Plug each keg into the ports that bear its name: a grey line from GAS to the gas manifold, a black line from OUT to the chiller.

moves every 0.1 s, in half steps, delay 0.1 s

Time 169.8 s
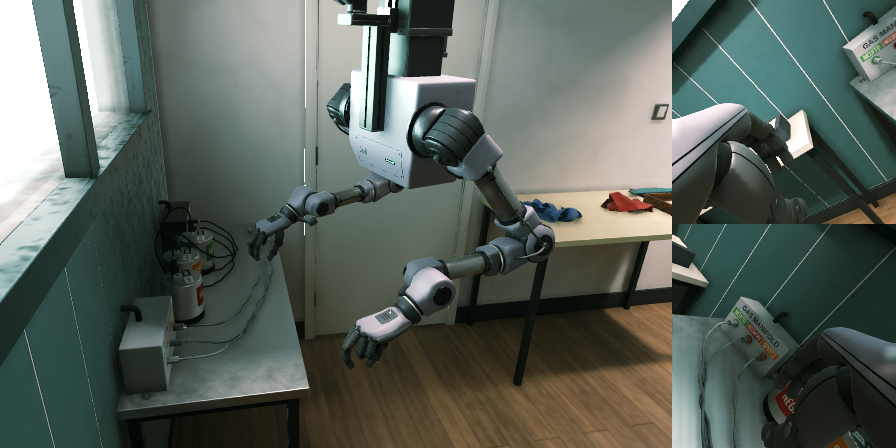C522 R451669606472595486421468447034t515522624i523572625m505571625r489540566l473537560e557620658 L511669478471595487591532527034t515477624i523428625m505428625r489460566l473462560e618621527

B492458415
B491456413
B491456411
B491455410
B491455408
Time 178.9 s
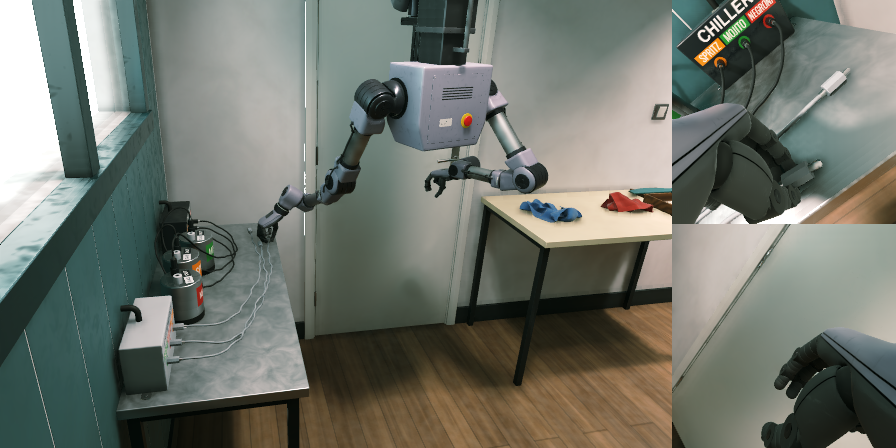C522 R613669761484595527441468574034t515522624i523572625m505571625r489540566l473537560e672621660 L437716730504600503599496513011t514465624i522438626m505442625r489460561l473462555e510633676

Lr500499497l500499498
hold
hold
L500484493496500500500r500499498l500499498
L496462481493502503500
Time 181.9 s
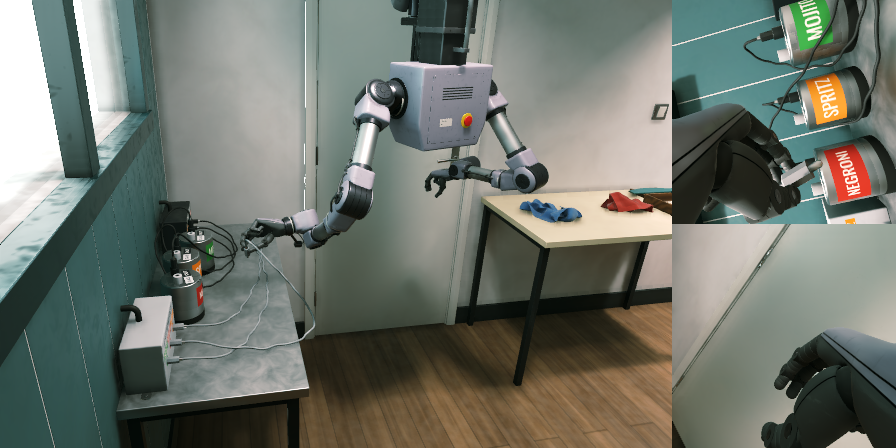C522 R613669761484595527441468574034t515522624i523572625m505571625r489540566l473537560e673620660 L435671618445530422583517447011t514465624i522438626m505442625r488458556l472461551e517616584

L512450462468522506500
L507454466469522504500
L497458467472522504500
L477468465473524502500
L455478463474524500500
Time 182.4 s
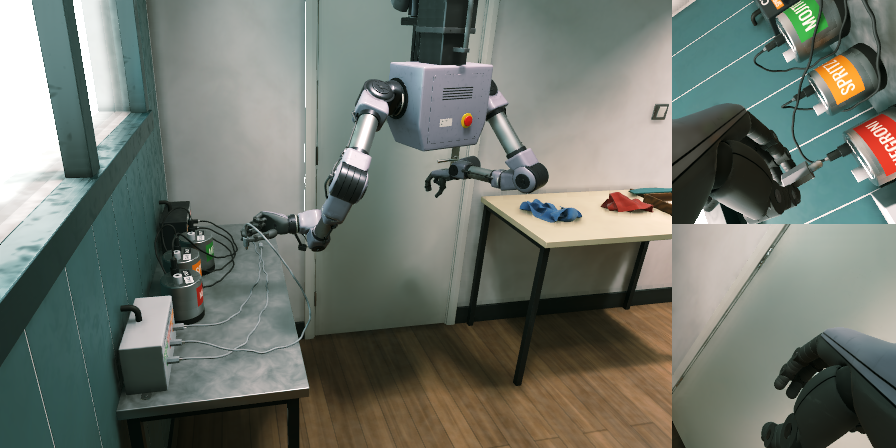C522 R613669761484595527441468574034t515522624i523572625m505571625r489540566l473537560e673620660 L435659609429508430570503429011t514465624i522438626m505442625r488458556l472461551e510599573

L428490460481516500500
L409500460493506500500
L399506461499502502500
L399506461501500503500
L400504456501500503500
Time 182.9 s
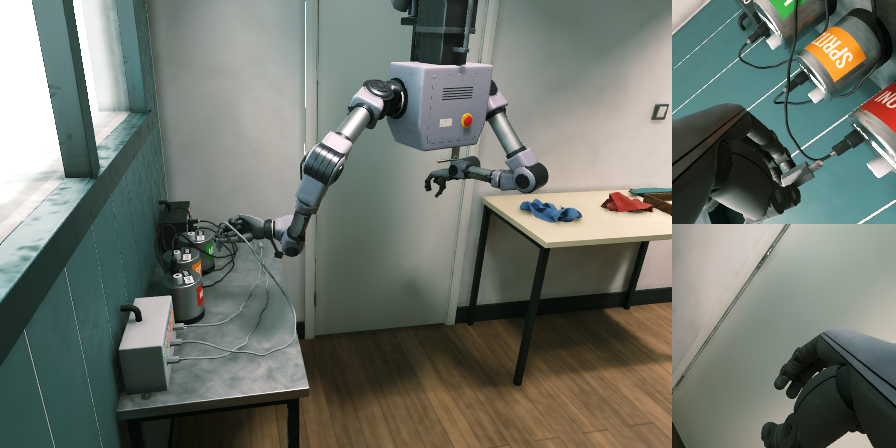C522 R613669761484595527441468574034t515522624i523572625m505571625r489540566l473537560e673620660 L412659599423501436564498423011t514465624i522438626m505442625r488458556l472461551e494590575

L405504452502500504500
L411506447
L425510446502498501500
L446512450501496498500
L460514454500496496500
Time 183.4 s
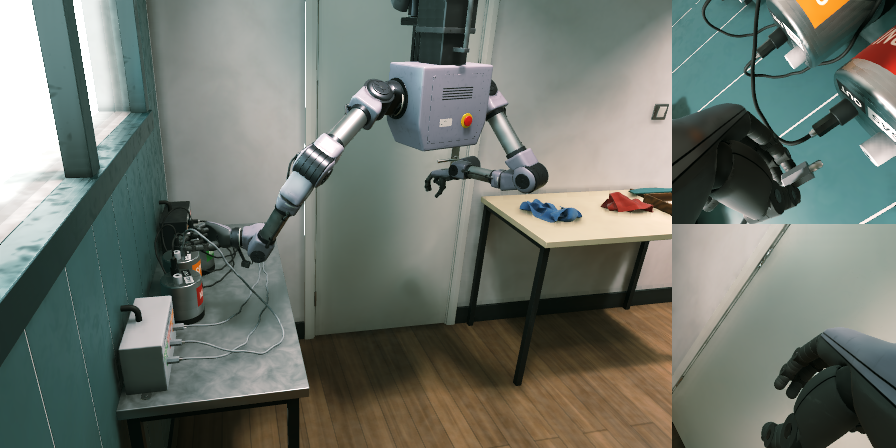C522 R613669761484595527441468574034t515522624i523572625m505571625r489540566l473537560e672620660 L391660586424500435565500424011t514465624i522438626m505442625r488458556l472461551e488594581

L479508473
L494504491
hold
hold
hold
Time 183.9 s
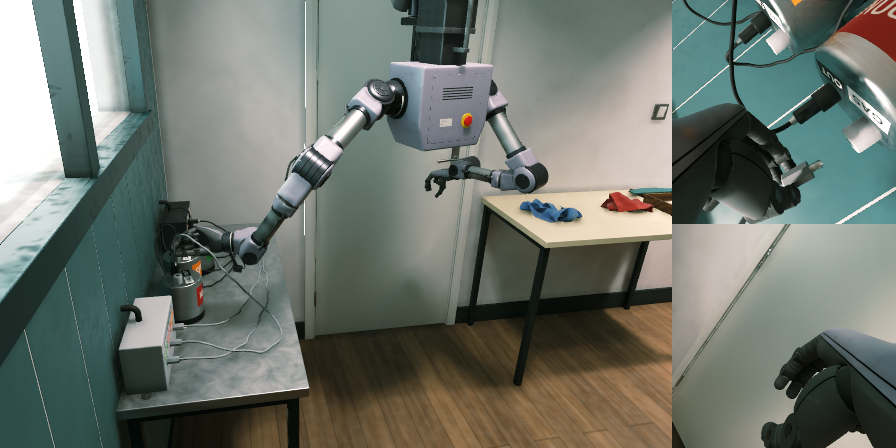C522 R613669761484595527441468574034t515522624i523572625m505571625r489540566l473537560e672621660 L389662582425502434566499425011t514465624i522438626m505442625r488458556l472461551e488595582

hold
L501514498509500496500
L504530498515500495500
L504536498515500495500
L504532498
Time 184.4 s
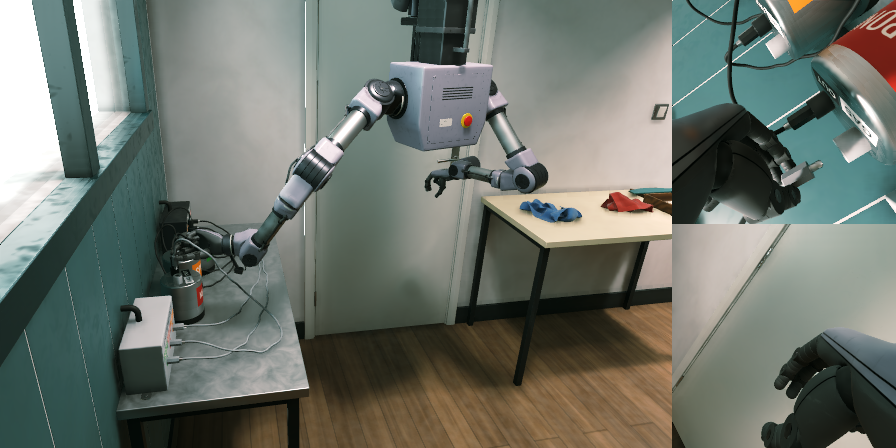C522 R613669761484595527441468574034t515522624i523572625m505571625r489540566l473537560e672621660 L389667582425509435566503425011t514465624i522438626m505442625r488458556l472461551e489598583

L501522498
L501518498503500499500
L503516499
L503514499501500498500
L506510499
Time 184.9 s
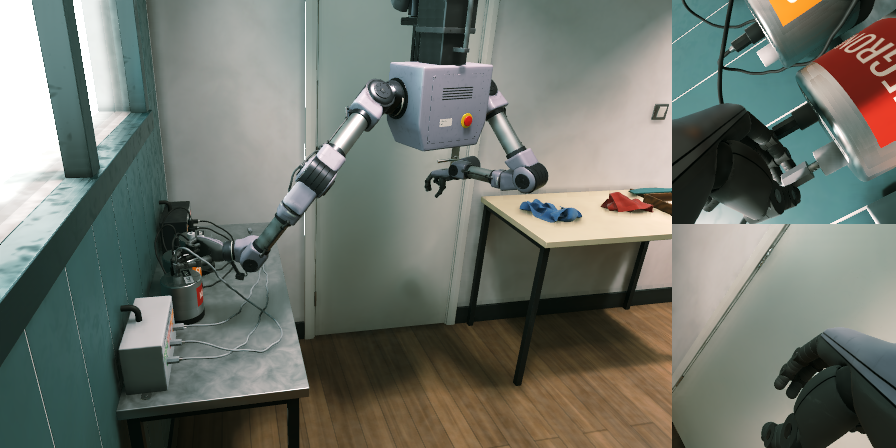C522 R613669761484595527441468574034t515522624i523572625m505571625r489540566l473537560e672620660 L389671582425510435566504425011t514465624i522438626m505442625r488458556l472461551e491603586

hold
hold
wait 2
L508514498
L511520497500500496500t507460479i498524490m500519490r500499500l500499499
L514524497t507458476i498525489m500520489
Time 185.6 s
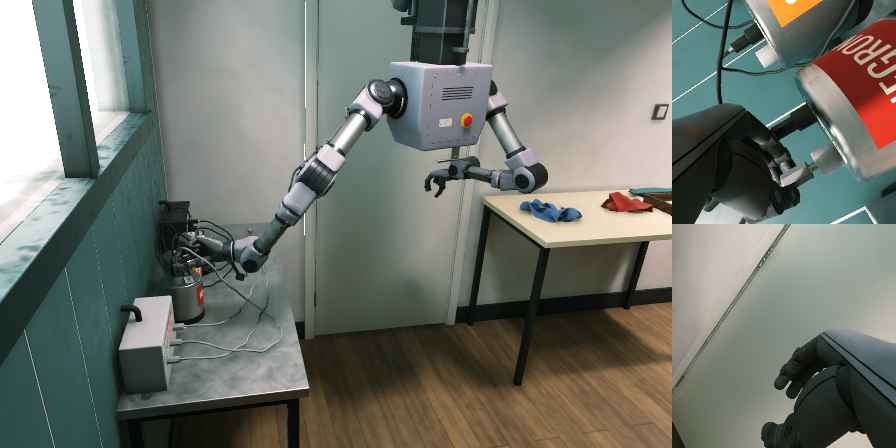C522 R612669761484595527441468574034t515522624i523572625m505571625r489540566l473537560e672621660 L390672582425510435566504425010t514465624i522438626m505442625r488458556l472461551e491604586

L514522497501498494500t507458476i498526489
L517528496t508458476
L519532496
L523536493500498493500
L523534493501498491500t508458476i498528488m500522488
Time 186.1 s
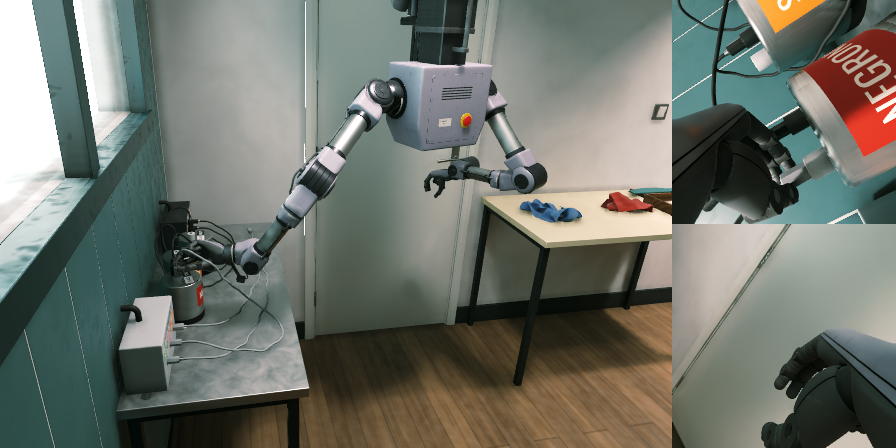C522 R612669761483595527441468574034t515522624i523572625m505571625r489540566l473537560e672620660 L390674582425511435566505425010t512464624i522437627m505441625r488457556l472460550e492606587

L525534494
L525532494
L517522496499500494500
L508510498498500496500
L506508499499500497500
